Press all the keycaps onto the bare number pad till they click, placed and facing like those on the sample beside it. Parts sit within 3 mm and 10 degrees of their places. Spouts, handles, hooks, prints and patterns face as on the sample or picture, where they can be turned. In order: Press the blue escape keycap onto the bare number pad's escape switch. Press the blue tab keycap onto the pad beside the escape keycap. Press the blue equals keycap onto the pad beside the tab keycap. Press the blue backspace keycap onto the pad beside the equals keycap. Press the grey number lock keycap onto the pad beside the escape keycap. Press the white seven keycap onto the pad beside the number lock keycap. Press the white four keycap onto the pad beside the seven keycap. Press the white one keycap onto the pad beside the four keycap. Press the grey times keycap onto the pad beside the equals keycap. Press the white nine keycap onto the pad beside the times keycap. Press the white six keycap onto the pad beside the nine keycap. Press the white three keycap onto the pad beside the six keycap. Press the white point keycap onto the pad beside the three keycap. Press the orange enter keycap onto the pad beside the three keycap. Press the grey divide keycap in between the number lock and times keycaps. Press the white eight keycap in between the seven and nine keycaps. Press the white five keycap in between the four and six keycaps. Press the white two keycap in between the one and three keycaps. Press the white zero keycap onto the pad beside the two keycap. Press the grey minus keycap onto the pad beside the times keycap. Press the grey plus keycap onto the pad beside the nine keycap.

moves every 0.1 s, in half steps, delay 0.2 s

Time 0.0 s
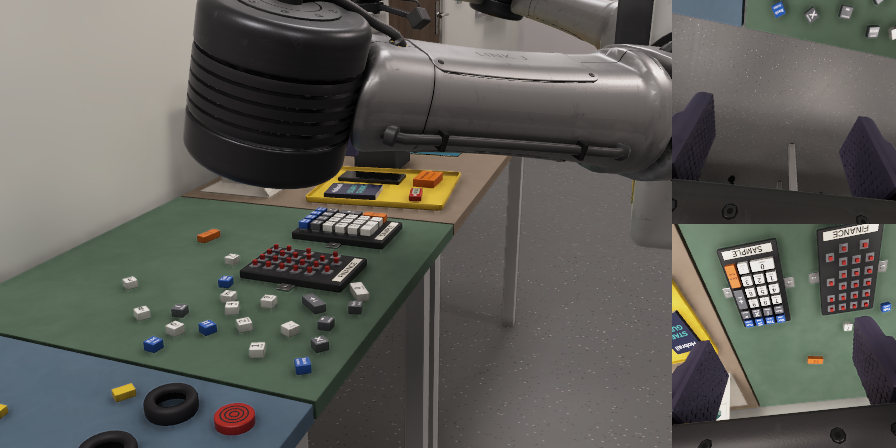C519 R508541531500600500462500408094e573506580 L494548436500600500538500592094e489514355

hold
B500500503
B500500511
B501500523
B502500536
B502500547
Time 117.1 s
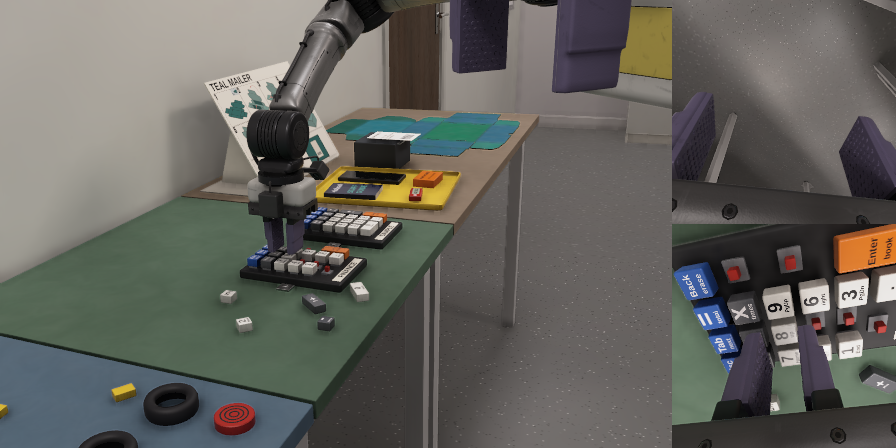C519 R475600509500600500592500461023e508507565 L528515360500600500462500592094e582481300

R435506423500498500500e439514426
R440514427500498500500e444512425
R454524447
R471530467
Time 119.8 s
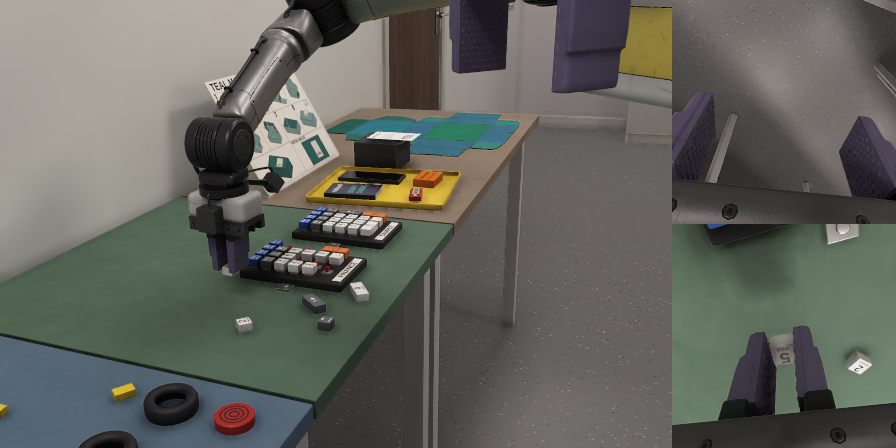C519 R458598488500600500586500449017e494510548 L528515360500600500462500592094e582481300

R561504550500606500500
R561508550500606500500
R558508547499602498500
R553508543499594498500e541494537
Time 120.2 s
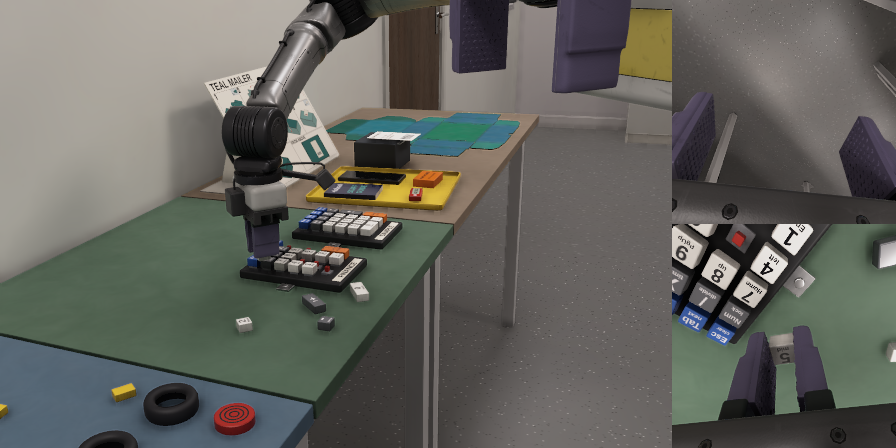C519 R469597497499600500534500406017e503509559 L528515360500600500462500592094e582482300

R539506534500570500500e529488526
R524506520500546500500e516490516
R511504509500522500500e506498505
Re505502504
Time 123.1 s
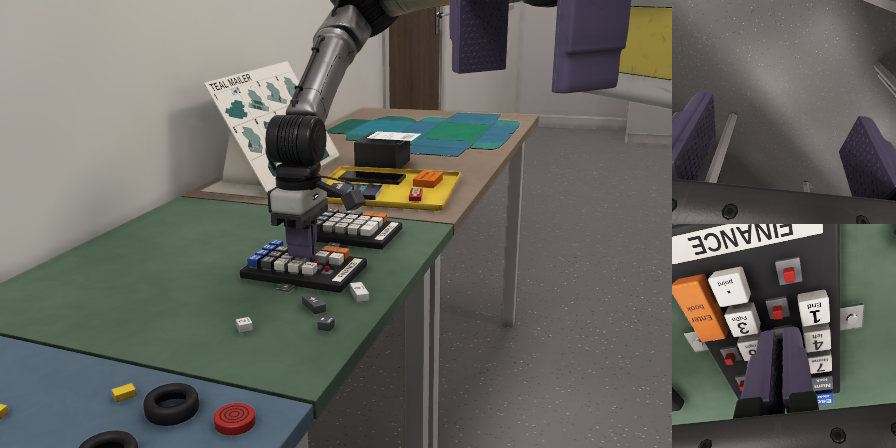C519 R482603507500600500461500408005e511509567 L528515360500600500462500592094e582481300

R510532500
hold
hold
hold
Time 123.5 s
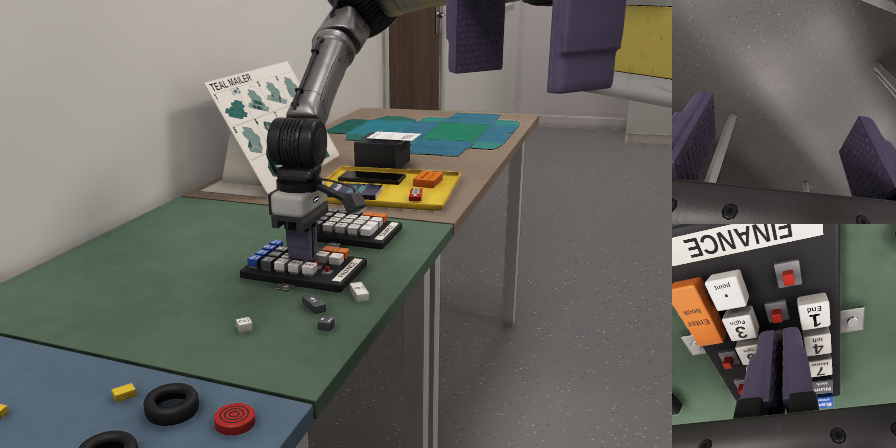C519 R482603507499600500461499408005e511510567 L527515361500600500462500592094e582481300

R504514499
R500496500500498497522
R498486497
R493478490500494500500
R485476469500484500500
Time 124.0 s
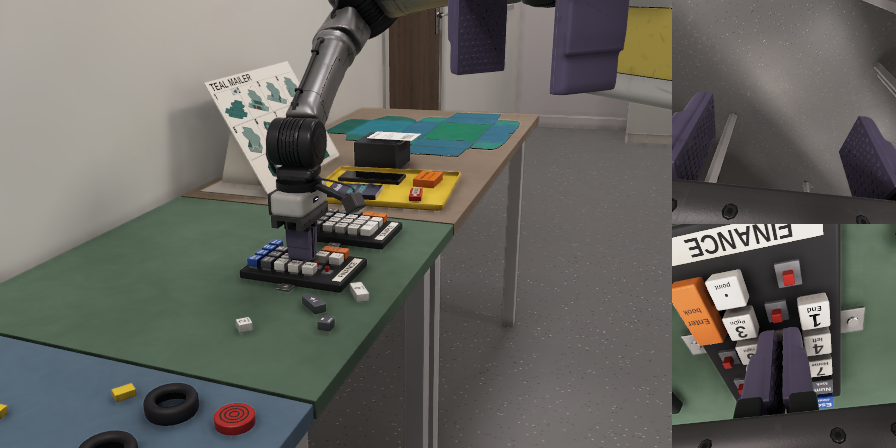C519 R482603507500600500461500408005e511510567 L528516360500600500462500592094e582482300

R478476442500470500500
R467482413500458500500e442506443
R460490396500450500500e430512423
R456498391500446500500e427516409
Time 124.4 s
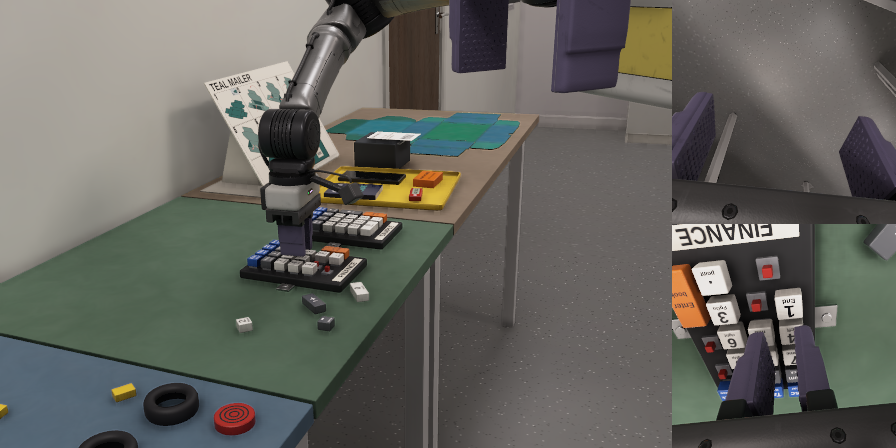C519 R479598501500600500472500404023e508510564 L528515360500600500462500592094e582481300

R459506392500444500500e435514409
R460512396500446500500
R463518404500452500500
R472526427500464500500
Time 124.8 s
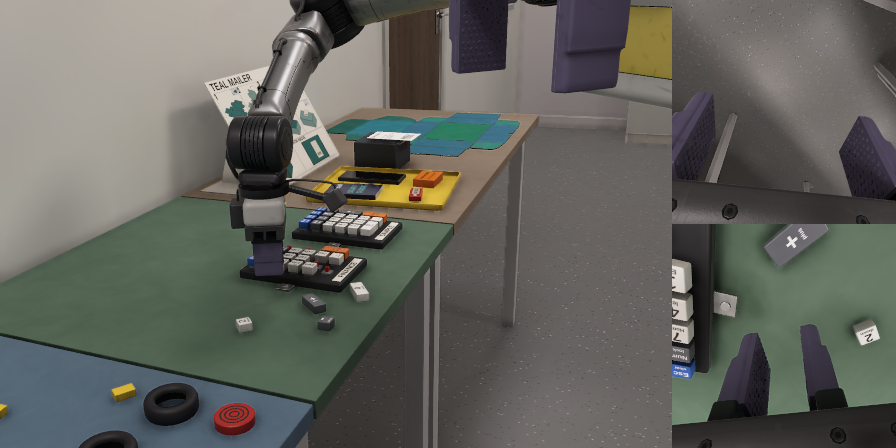C519 R470598479500600500509500400027e493512547 L528515360500600500462500592094e582481300

R483532456498476501500
R493534483
R498530497500496500500
R500518500
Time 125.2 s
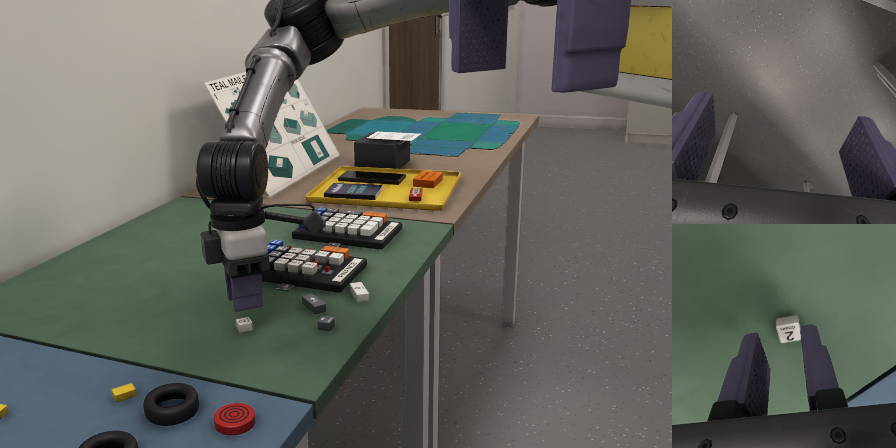C519 R464603463500600500536500407027e486517531 L528515360500600500462500592094e582481300

hold
hold
hold
hold
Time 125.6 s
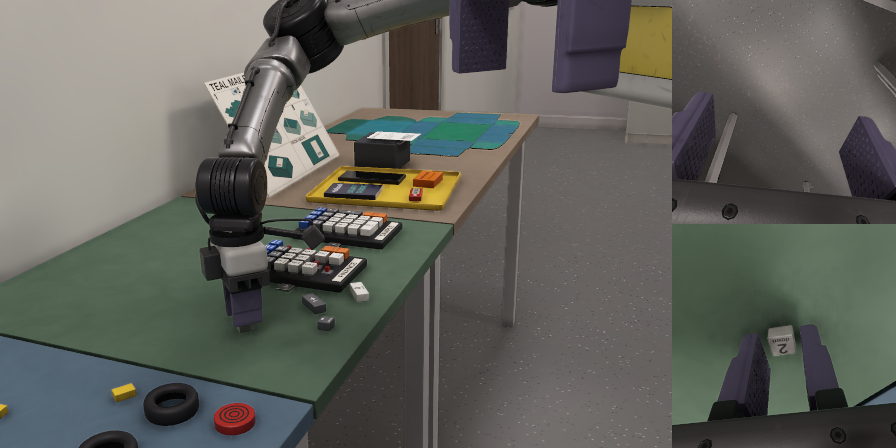C519 R464607463500600500538500407027e486519529 L528515360500600500462500592094e582481300

R500510500
R500516500500502500485
R500514500
hold
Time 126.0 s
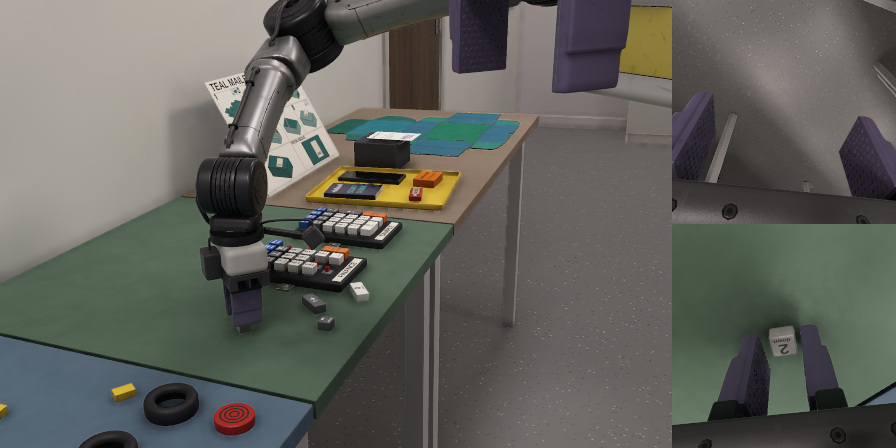C519 R464607463500600500538500407027e486519529 L528515360500600500462500592094e582481300

hold
hold
hold
R500496500500500500493
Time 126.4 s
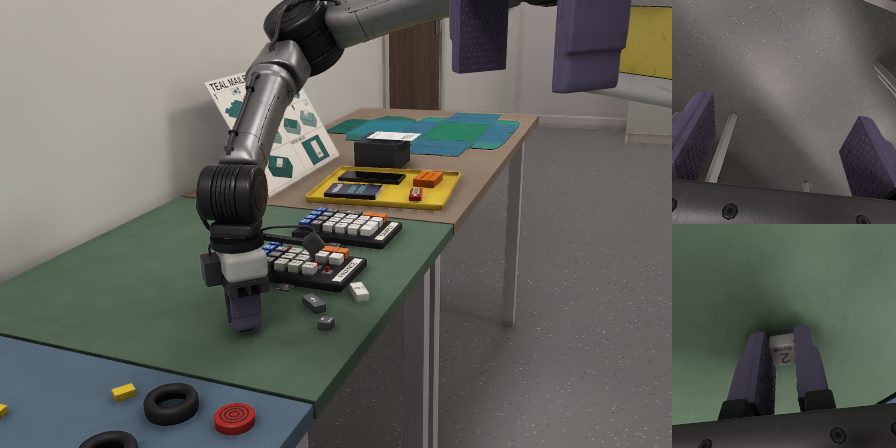C519 R464609463500600500537500407018e486520529 L528515360500600500462500592094e582481300

R500482500
R500466503
R505448511500504500500
R513440525500514500500e508464539
R530452555500530500500e524468564
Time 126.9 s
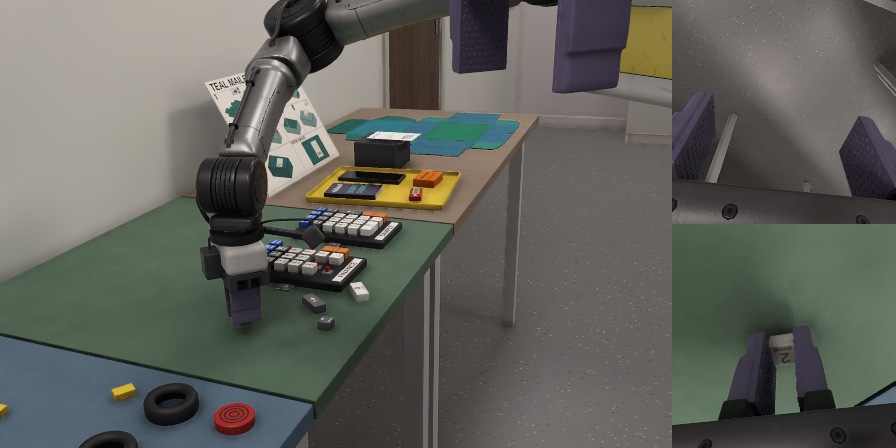C519 R464605463500600500537500407017e486518530 L528515360500600500462500592094e582481300

R547476587500546500500e542478586
R562496613500558500500e562486603
R569506623499564498500e575486608
R567510621499564498500
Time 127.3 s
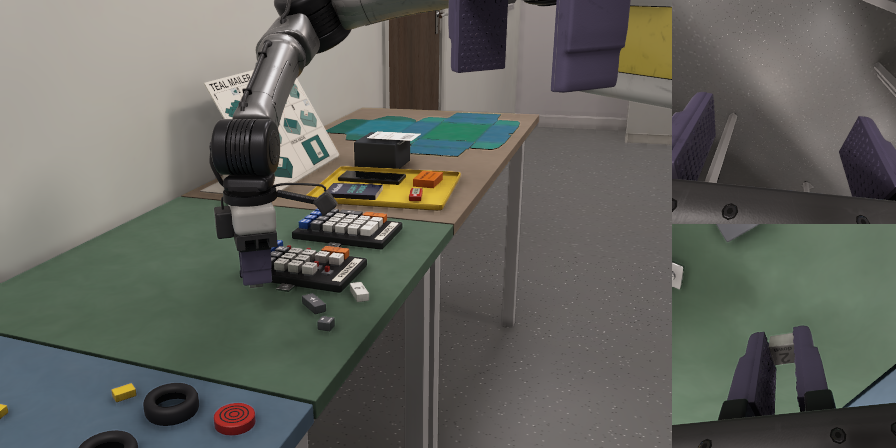C519 R469596473499600500518500402017e491512543 L528515360500600500462500592094e582481300

R562512611500560500500
R545510583502546499500
R527508552502528499500
R511504522500512500500
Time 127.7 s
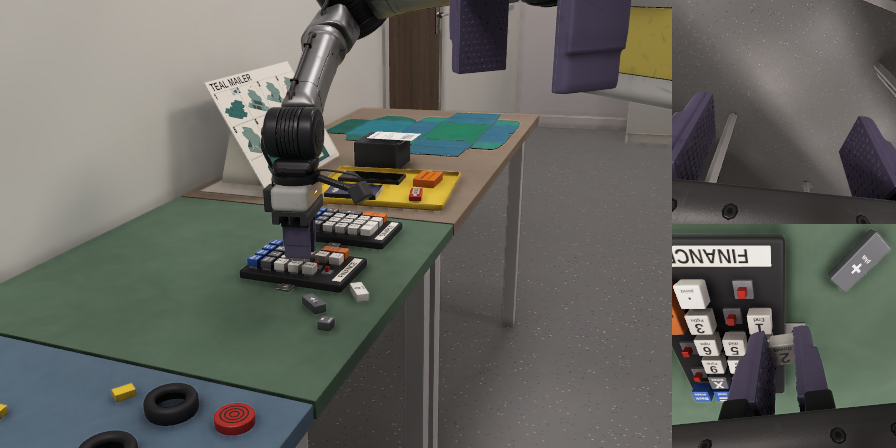C519 R483597498500600500474500404017e507509564 L528515360500600500462500592094e582482300

R505502506500504500500
R500500500
hold
R499502498
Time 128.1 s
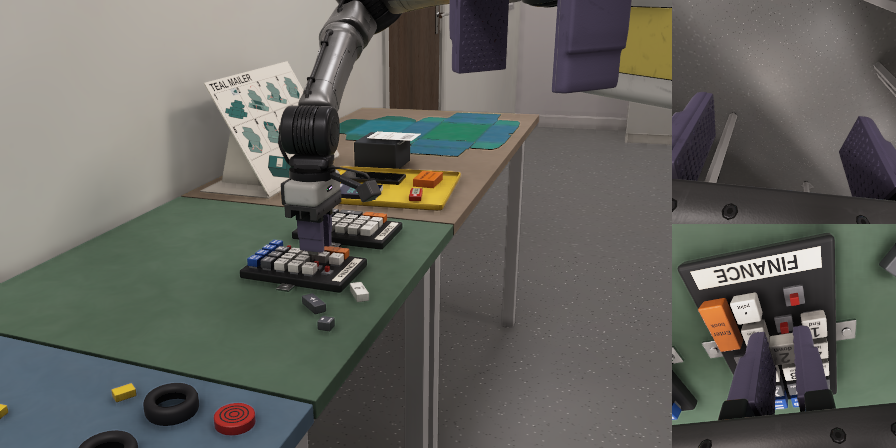C519 R487598505500600500461500408017e513508569 L528515360500600500462500592094e582481300

R502512499
R503520498
R502524499
R500522500
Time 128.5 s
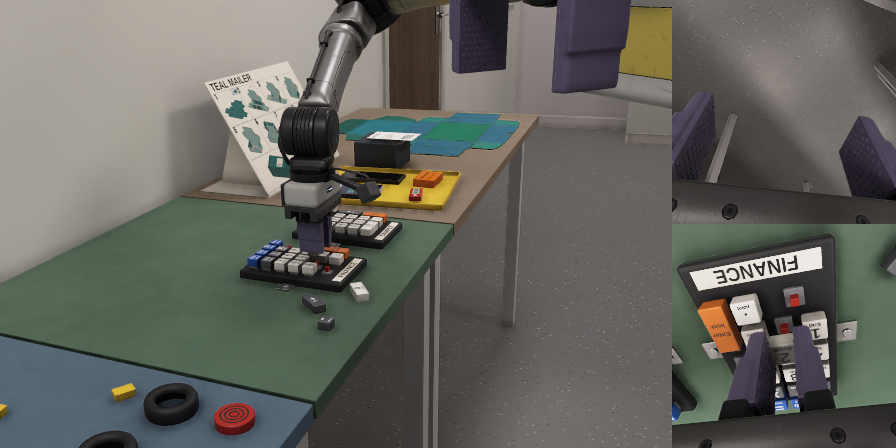C519 R487599505500600500461500408017e512508568 L528515360500600500462500592094e582481300

R503514500
R507508500
hold
hold
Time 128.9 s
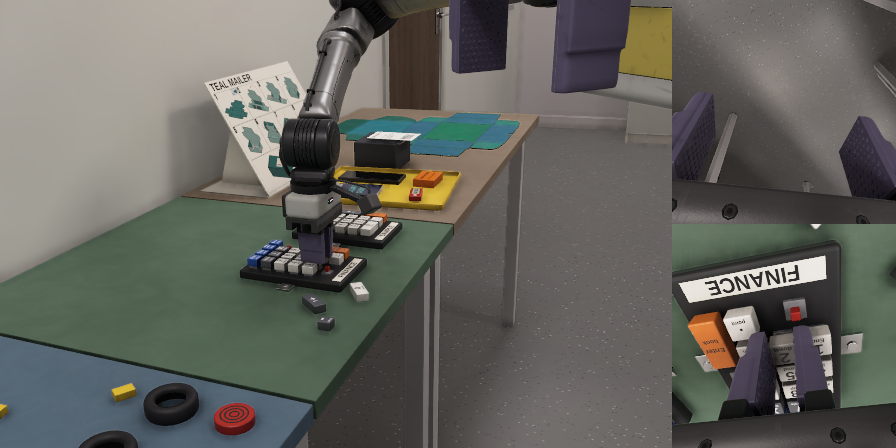C519 R487603505500600500461500408017e511510567 L528515360500600500462500592094e582481300

hold
R504504499500500500510
R500502500500500500509
hold
hold
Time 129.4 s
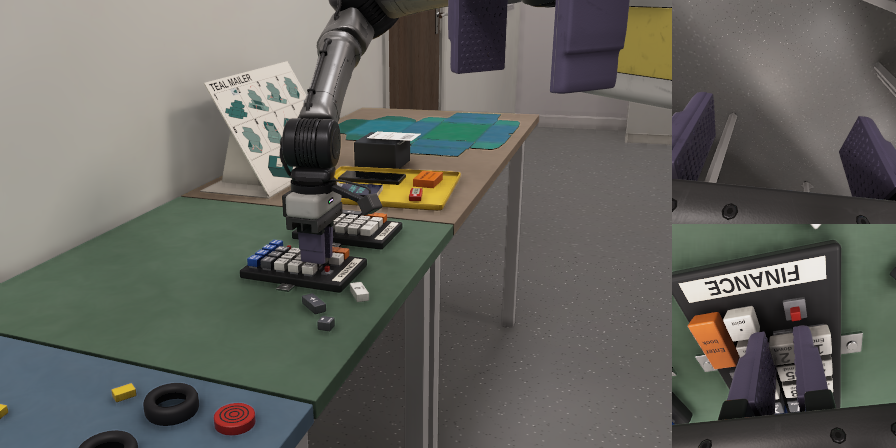C519 R487603505499600500461500408019e511510567 L528515360500600500462500592094e582481300

R502496503
R501490502500500500481
R500490500
hold
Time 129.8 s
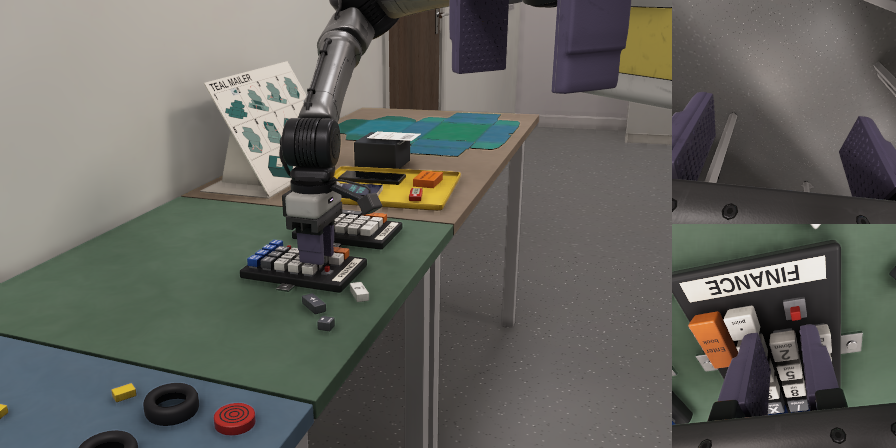C519 R487603505500600500461500408022e511510567 L528515360500600500462500592094e582482300

R500498500
R500500500
R498506501
R498516501
R504526499
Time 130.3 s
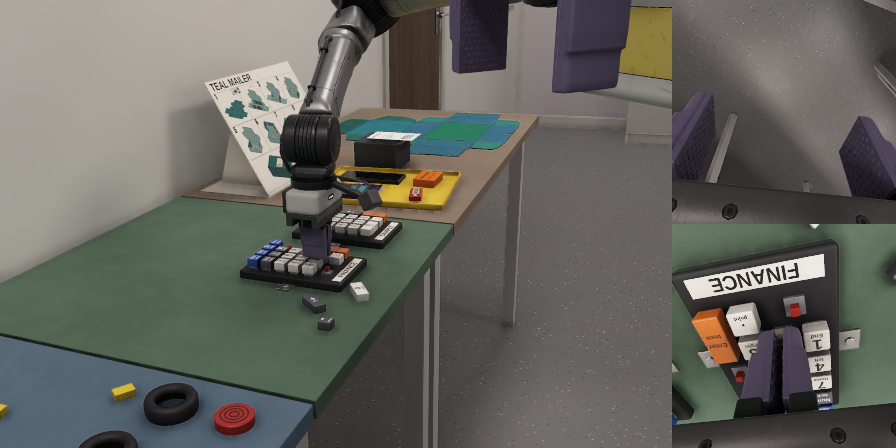C519 R488602505500600500461500408004e512509568 L528515360500600500462500592094e582481300

R509530499
R509530499
hold
R509532499500500497500
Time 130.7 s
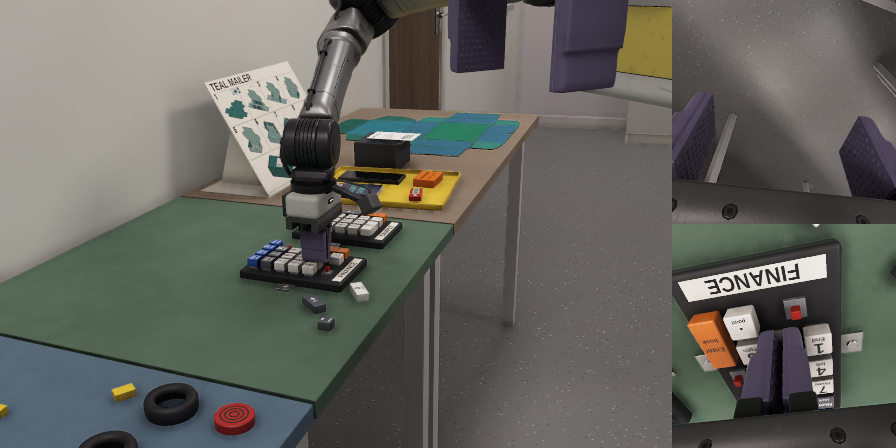C519 R487603505499600500461500408004e511510567 L527515361500600500462500592094e582481300

hold
hold
R504514499
R500498500500500497522
R499488498499498498500
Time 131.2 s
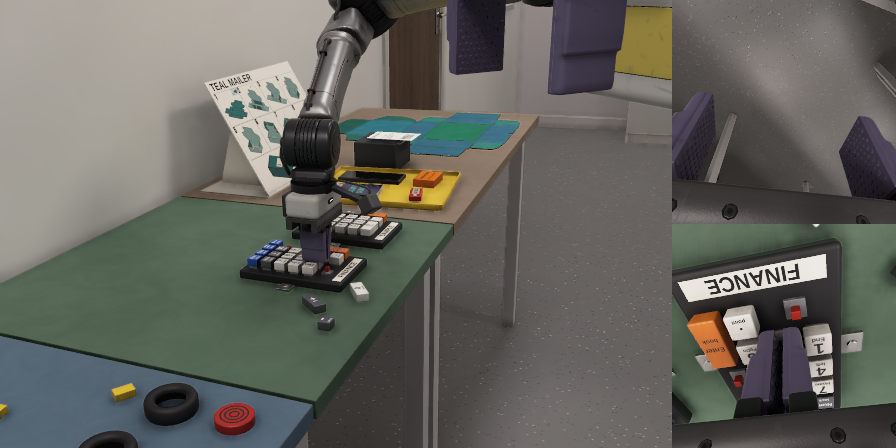C519 R487603505499600500461500408004e511510567 L527516361500600500462500592094e582482300

R502482496500490500500
R506482491500468500500e496490498
R514486482500446500500e491490494
R520488473500422500500
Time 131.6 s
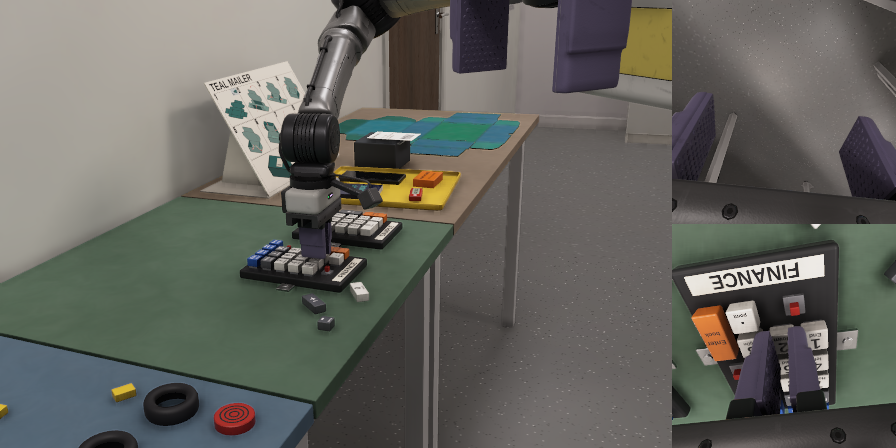C519 R488601504500600500466500406015e512510568 L528515360500600500462500592094e582482300

R527492469500406500500
R528496467500398500500
R528498467500396500500
R527500466500396500500e478504479
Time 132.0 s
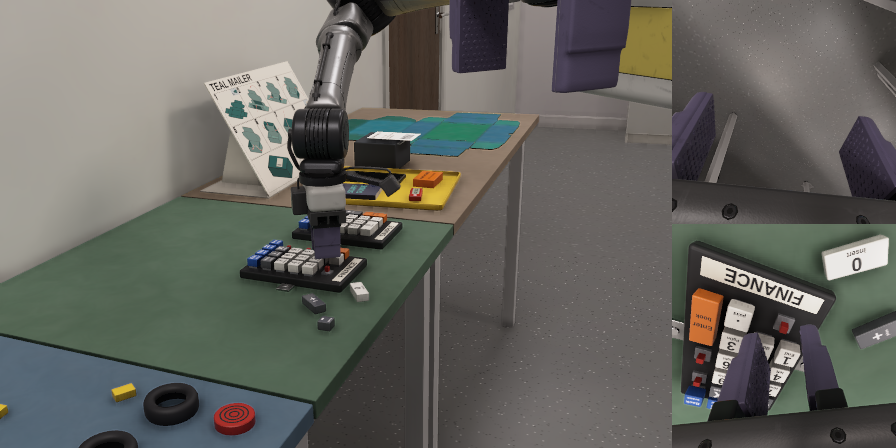C519 R492599499500600500523500403026e510509566 L528515360500600500462500592094e582481300

R527502466500396500500e471498474
R527504466500396500500
R527506466500396500500
R527508469500400497500
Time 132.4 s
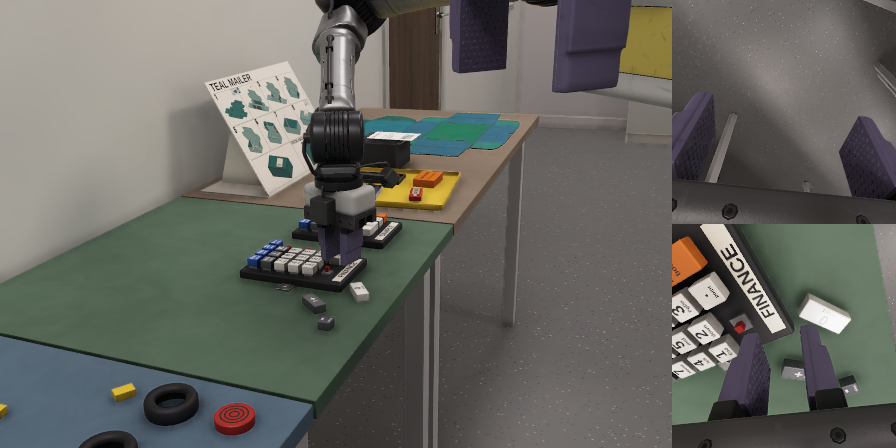C519 R498599492500600500583500445026e505510562 L528515360500600500462500592094e582481300

R525512473500408500500
R516518478500432500500e475506469
R512526486500456500500
R504530492500478500500
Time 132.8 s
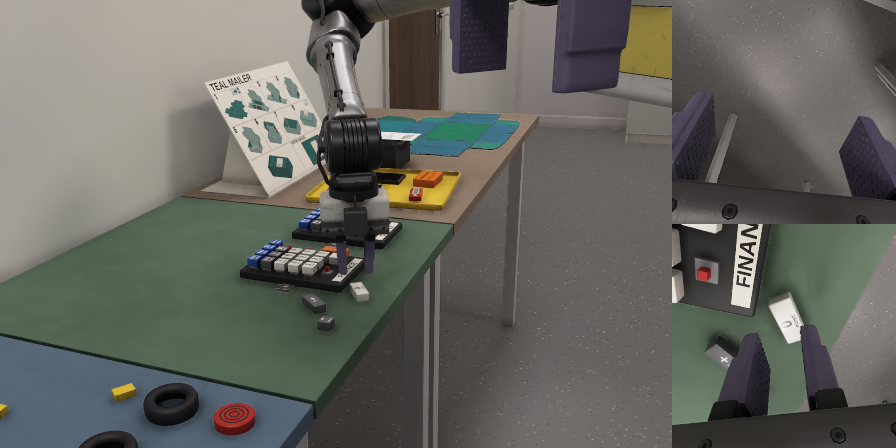C519 R503601485500600500600500510026e500511556 L528515360500600500462500592094e582481300

R503528498
R503518500
hold
hold
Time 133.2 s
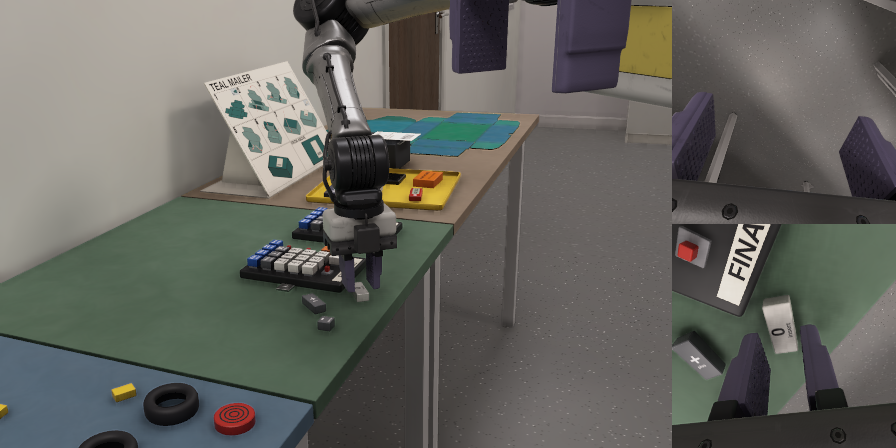C519 R504606484500600500597500524026e497514551 L528515360500600500462500592094e582481300

hold
R499508498
R499514498500500500485
R500512497
hold
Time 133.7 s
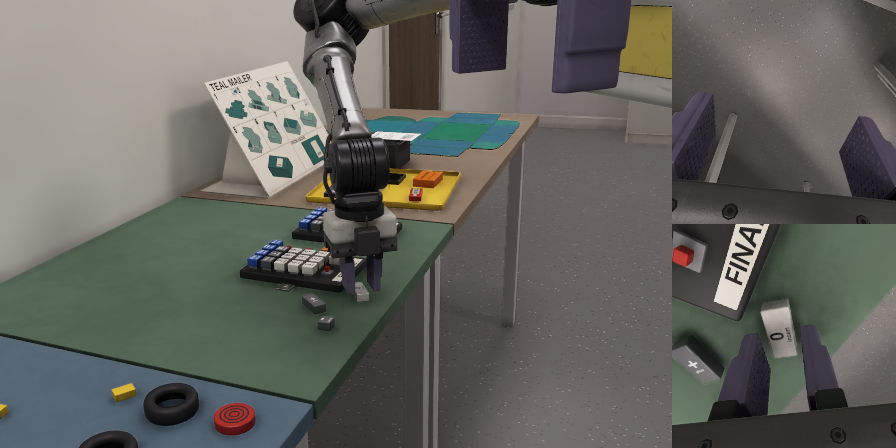C519 R504607484500600500597500524026e496514551 L528515360500600500462500592094e582481300

R500500500
hold
hold
hold
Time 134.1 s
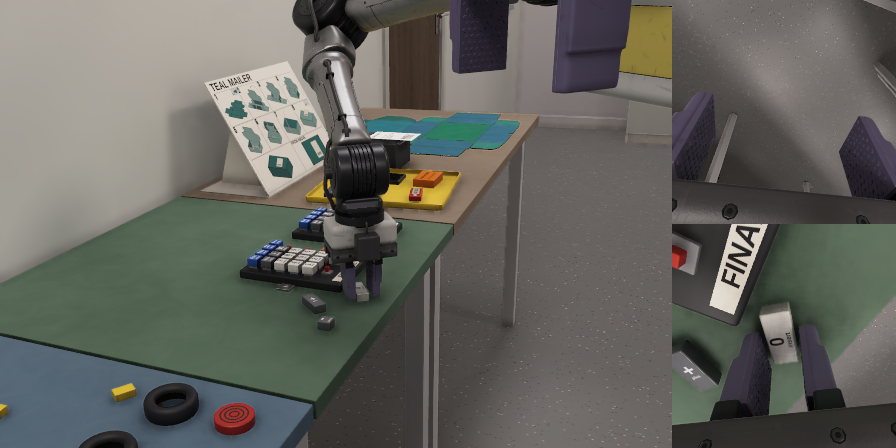C519 R504609484500600500597500524020e496515550 L528515360500600500462500592094e582481300

hold
R500498500500500500493
R500484500
R500468500
R498452501
R495448503500504500500
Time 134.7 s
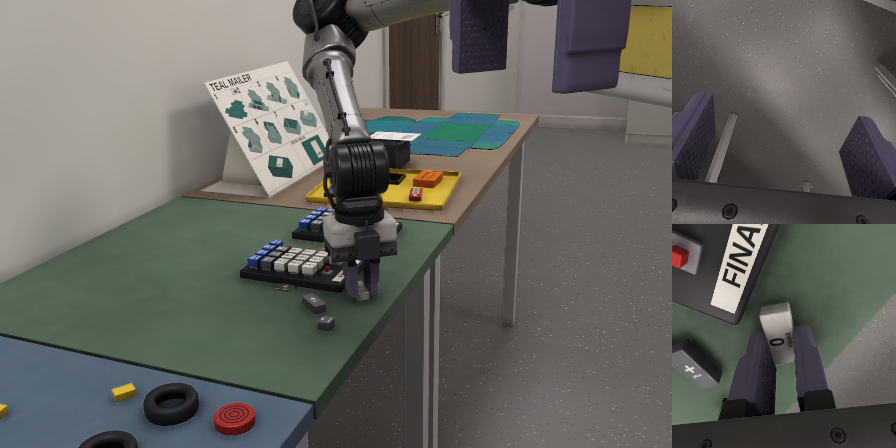C519 R504608484500600500597500524017e496515550 L528515360500600500462500592094e582481300

R485462513500520500500
R471482528500540500500
R451498548500566500500e530482538
R440504558500580500500
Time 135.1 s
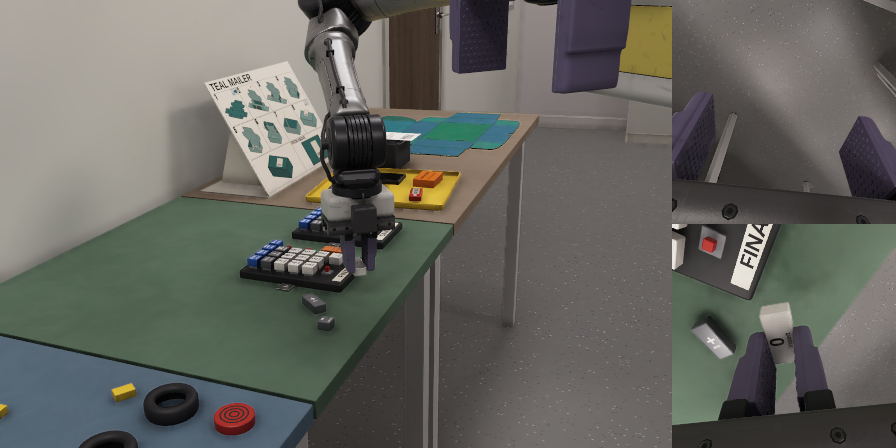C519 R503598485500600500598500518017e499510555 L528515360500600500462500592094e582481300

R447504550500568500500
R465504533500544500500
R483504514500522500500
hold
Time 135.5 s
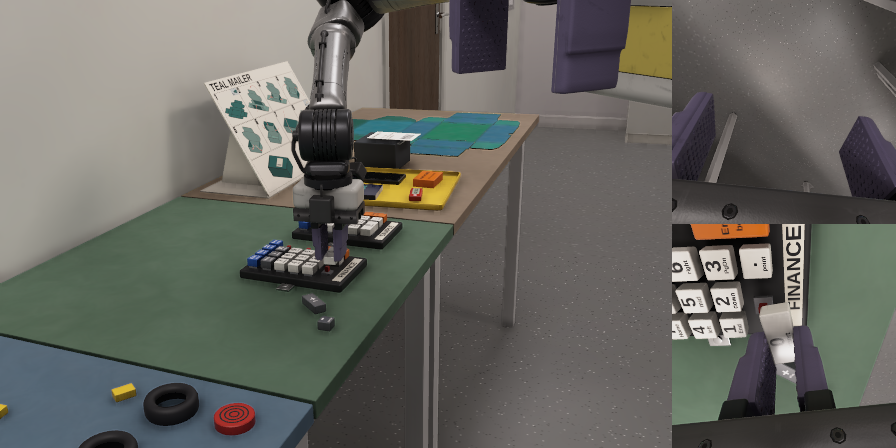C519 R492598495500600500596500470017e505507562 L528515360500600500462500592094e582481300

hold
R500500500500500500500
hold
R500510500
R503520500
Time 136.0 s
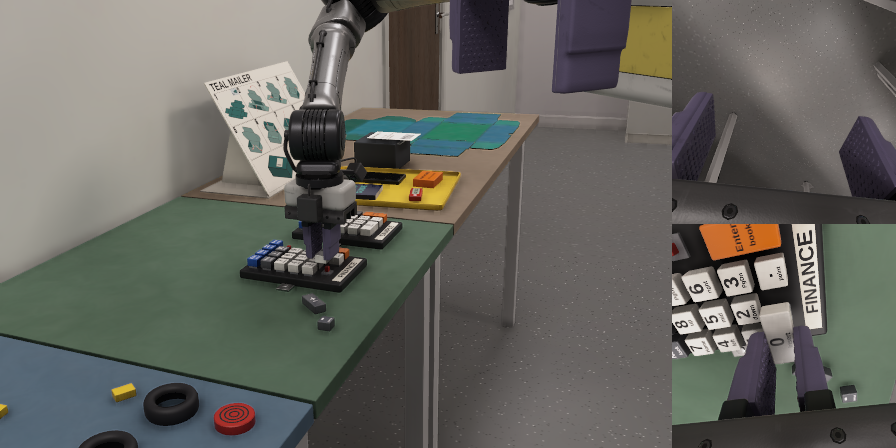C519 R490599497500600500592500461017e506507563 L528515360500600500462500592094e582481300

R503524500
R502520499
R503514500
R506508501
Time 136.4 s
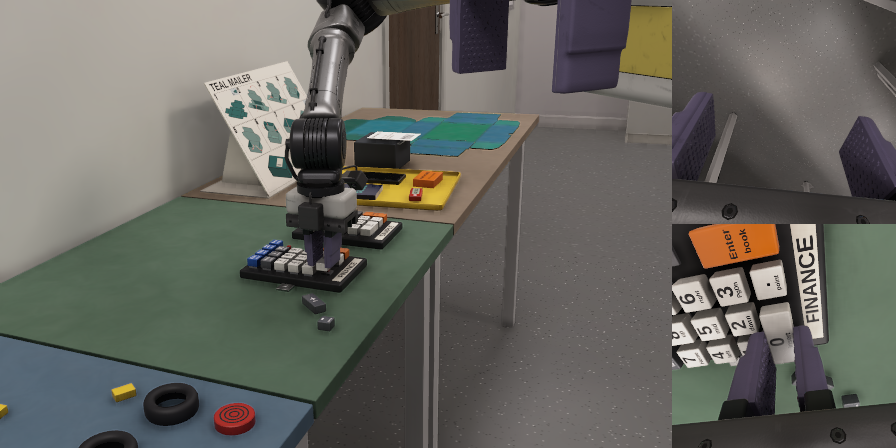C519 R490602497500600500592500461017e505508562 L528515360500600500462500592094e582481300

hold
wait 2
R503502500499500498510
R500502500499500498509
hold
